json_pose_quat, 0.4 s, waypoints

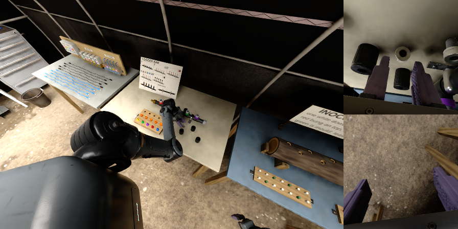R 469 -164 861, 0 0 -100, 0 100 0, 94. L 395 495 861, 39 -42 -82, 73 68 -1, 35. Base. Head 73 55. Camera 181 69 1656, 16 55 -82, 96 -29 0
{"right": {"position": [0.469, -0.164, 0.861], "rotation": [0.000, 0.000, -1.000, 0.000], "gripper": 0.094}, "left": {"position": [0.395, 0.495, 0.861], "rotation": [0.274, 0.381, 0.875, -0.123], "gripper": 0.035}, "base": [0.000, 0.000, 0.000], "head": [1.282, 0.958]}

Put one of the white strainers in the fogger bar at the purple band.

{"right": {"position": [0.469, -0.163, 0.861]}, "left": {"position": [0.395, 0.495, 0.842], "rotation": [0.274, 0.379, 0.876, -0.119], "gripper": 0.000}}
